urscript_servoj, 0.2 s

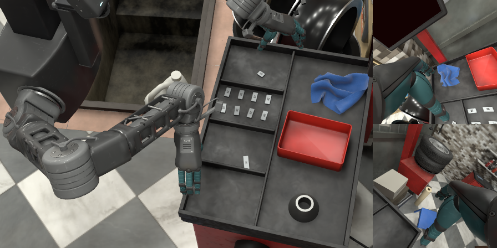R joints 132 31 -126 117 98 -97 147, 454 -196 284, 0 0 -100, 26 -97 0, 96, tips 15 -12 123, 21 106 124, 4 106 125, -13 107 122. L joints 57 49 -45 112 40 -98 61, 574 263 258, 1 0 -100, -94 -34 0, 96, tips 15 12 123, 21 -106 124, 4 -106 125, -13 -107 122. Torso joints 336. Base. Camera 751 -812 1755, -21 44 -87, 95 29 -9
servoj([2.3095, 0.5429, -2.1986, 2.0466, 1.7063, -1.6948, 2.5616]) # right
rq_move(0) # right
set_thumb([0.015, -0.012, 0.123]) # right
set_index([0.021, 0.106, 0.124]) # right
set_middle([0.004, 0.106, 0.125]) # right
set_ring([-0.013, 0.107, 0.122]) # right
servoj([0.9871, 0.8490, -0.7854, 1.9519, 0.7030, -1.7167, 1.0615]) # left
rq_move(0) # left
set_thumb([0.015, 0.012, 0.123]) # left
set_index([0.021, -0.106, 0.124]) # left
set_middle([0.004, -0.106, 0.125]) # left
set_ring([-0.013, -0.107, 0.122]) # left
set_torso([0.336])
set_base([0.000, 0.000, 0.0000])

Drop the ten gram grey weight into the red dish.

set_middle([0.004, -0.103, 0.125]) # left
